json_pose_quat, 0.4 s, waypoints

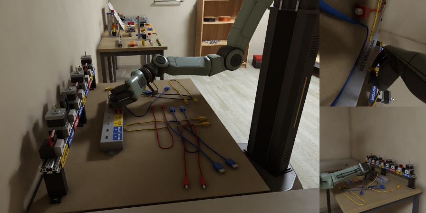R 811 46 50, 91 -20 -35, 25 97 8, 2, tips 20 41 129, 24 70 133, 8 54 76, -14 52 67. Base. Camera 979 886 434, -37 -82 -43, -91 41 -1
{"arm": {"position": [0.811, 0.046, 0.050], "rotation": [0.568, 0.124, 0.813, -0.038], "gripper": 0.002, "thumb": [0.020, 0.041, 0.129], "index": [0.024, 0.070, 0.133], "middle": [0.008, 0.054, 0.076], "ring": [-0.014, 0.052, 0.067]}, "base": [0.000, 0.000, 0.000]}

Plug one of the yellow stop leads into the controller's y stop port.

{"arm": {"position": [0.796, 0.050, 0.063], "rotation": [0.569, 0.124, 0.812, -0.039], "gripper": 0.010, "thumb": [0.021, 0.036, 0.129], "index": [0.024, 0.077, 0.132], "middle": [0.008, 0.053, 0.081], "ring": [-0.014, 0.050, 0.072]}}
